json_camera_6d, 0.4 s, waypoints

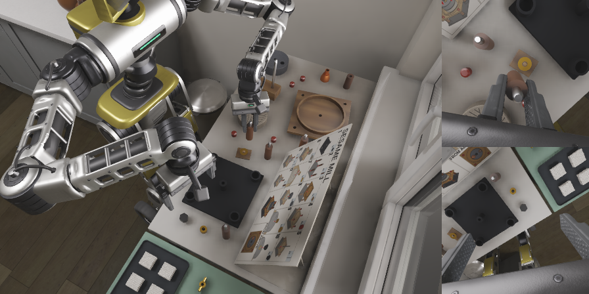R -70 95 791, 4 53 84, -76 57 -32, 110. L 93 -62 1113, 6 73 68, -99 10 -2, 23. Base. Camera 1033, -3 -53 -85
{"right": {"position": [-0.070, 0.095, 0.791], "rotation": [0.653, 0.626, -0.426, -0.757, 0.568, -0.325], "gripper": 0.110}, "left": {"position": [0.093, -0.062, 1.113], "rotation": [0.085, 0.674, -0.734, -0.995, 0.099, -0.025], "gripper": 0.023}, "base": [0.000, 0.000, 0.000]}

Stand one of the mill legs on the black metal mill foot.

{"right": {"position": [-0.070, 0.095, 0.791], "rotation": [0.653, 0.626, -0.426, -0.756, 0.568, -0.324], "gripper": 0.110}, "left": {"position": [-0.010, 0.027, 1.056], "rotation": [-0.183, 0.666, -0.723, -0.983, -0.137, 0.124], "gripper": 0.001}, "base": [0.000, 0.000, 0.000]}
